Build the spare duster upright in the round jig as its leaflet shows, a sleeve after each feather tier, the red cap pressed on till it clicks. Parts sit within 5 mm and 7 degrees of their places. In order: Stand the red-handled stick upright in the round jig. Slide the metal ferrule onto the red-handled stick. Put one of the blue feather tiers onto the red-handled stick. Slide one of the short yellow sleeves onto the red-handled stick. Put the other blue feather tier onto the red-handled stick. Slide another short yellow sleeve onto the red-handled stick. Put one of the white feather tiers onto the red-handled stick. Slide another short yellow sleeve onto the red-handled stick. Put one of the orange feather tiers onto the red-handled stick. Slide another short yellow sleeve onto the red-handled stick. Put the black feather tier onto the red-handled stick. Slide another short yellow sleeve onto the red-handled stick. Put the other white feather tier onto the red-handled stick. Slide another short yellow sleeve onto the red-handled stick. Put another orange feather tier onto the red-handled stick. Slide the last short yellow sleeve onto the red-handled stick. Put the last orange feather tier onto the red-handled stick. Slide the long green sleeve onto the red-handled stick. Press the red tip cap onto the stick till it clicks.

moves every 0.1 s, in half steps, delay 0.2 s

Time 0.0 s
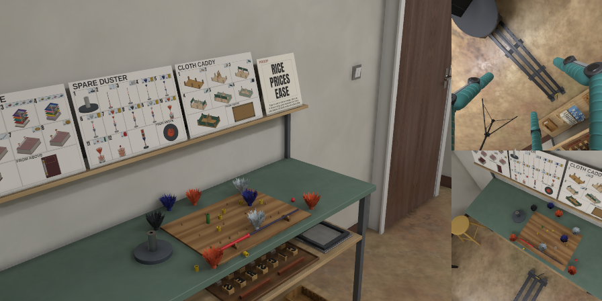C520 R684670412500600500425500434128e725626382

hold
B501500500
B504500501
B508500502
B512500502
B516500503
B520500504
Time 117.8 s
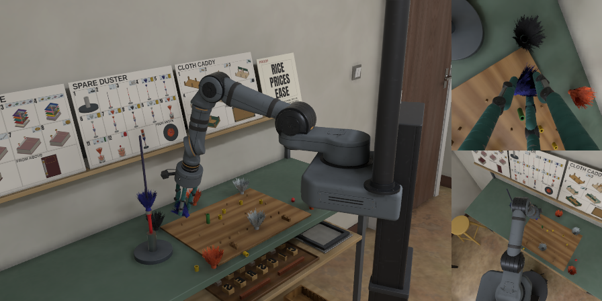C520 R447697634475595520417469546038e487573607

R501500492502470493500
R499500493500480497500
R499500493499482498500
R502500493500482497500e507500512
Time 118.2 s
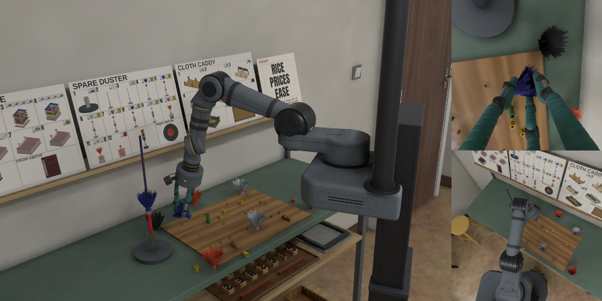C520 R447697631475596515405473516038e487573608

R499500493499480498500
R499500496499478498500
R500502490496468498500
R500502480494452499500
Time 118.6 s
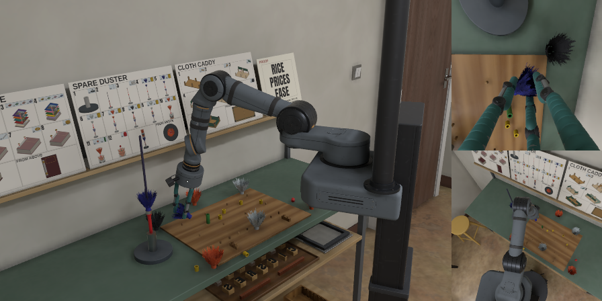C520 R448697630475596512403474502038e488573610

R501502479491442502500
R502502480487438503500
R504502479485436504500
R504502476485434504500
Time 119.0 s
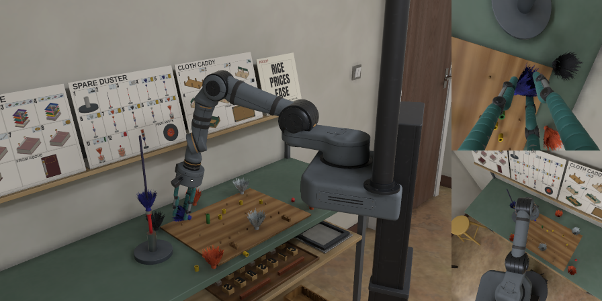C520 R448697626473596498409474468038e491574616

R503504475485436504500
R504510479487444503500
R504518486490458503500
R503528490492470503500
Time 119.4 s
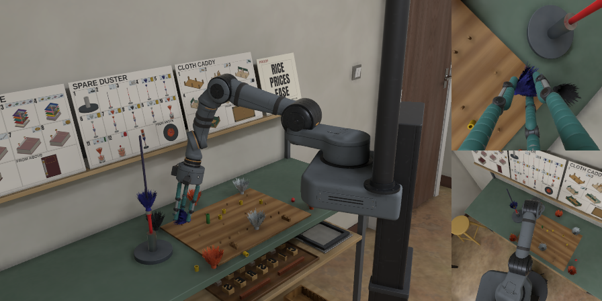C520 R449698621478595476434467433038e493581622

R501530494497484502500
R500524497
R500514500
R500506500500500500500
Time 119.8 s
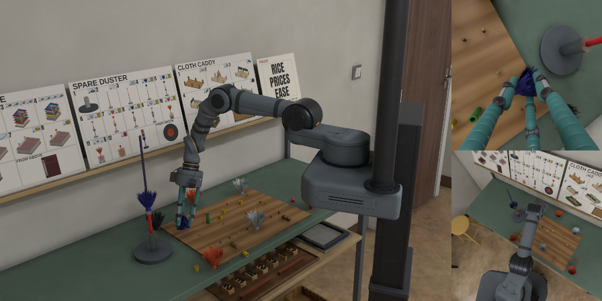C520 R449704619482593468448463423038e493589623

hold
hold
hold
R501500502502498499500
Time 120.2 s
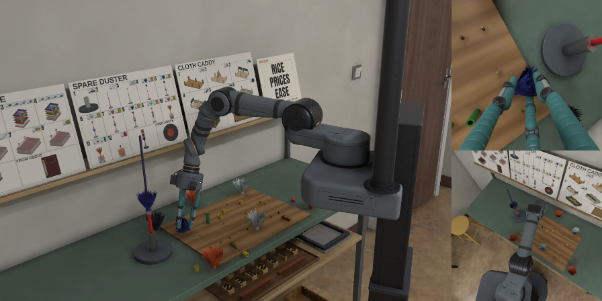C520 R449705619482593468448463423038e493590623

R502500503503496498500
R505502503505494496500
R508502507508490494500
R509502508509488493500
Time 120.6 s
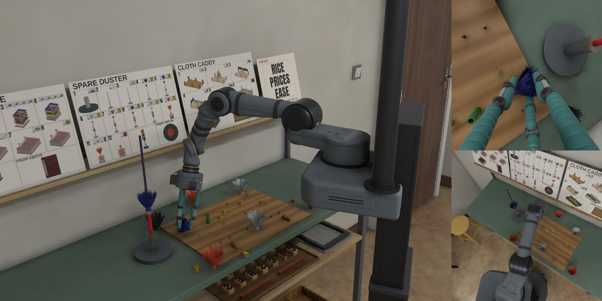C520 R450705619484594470450466421038e492590623

R510502510509488493500
R511502507509490493500
R511502507509490493500
R508502507508490494500
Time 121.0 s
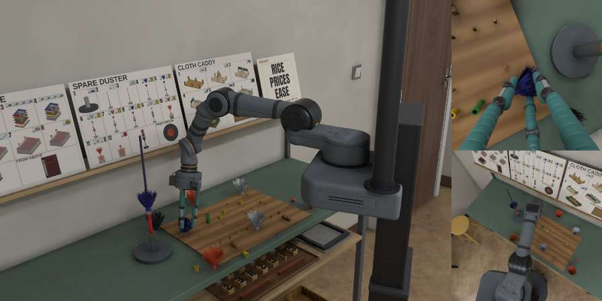C520 R452706621491596475455474415038e491589621

R507502505506494495500
R504504502
R500506500
R500506500
